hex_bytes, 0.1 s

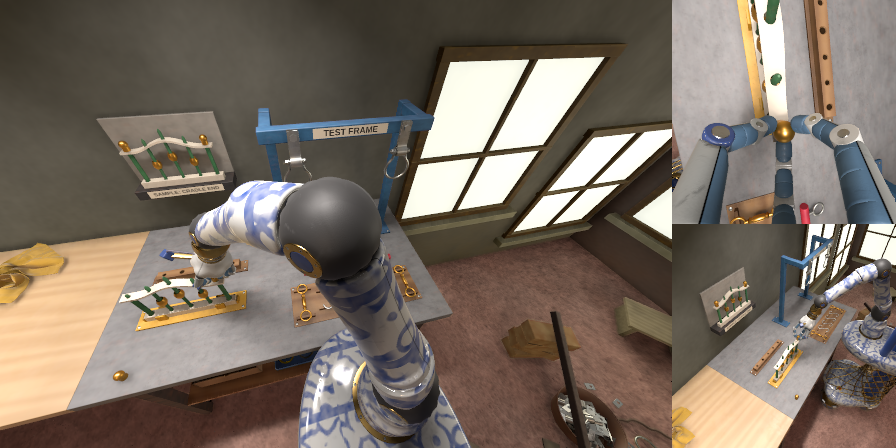R -337 551 339, -39 90 16, 37 0 93, 18, tips 0 -17 146, 14 8 146, -15 8 146. Base. Camera 728, 1 71 70, 100 -2 0

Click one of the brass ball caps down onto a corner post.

7F1800818800800800FAA800800800800800800800800800800800800
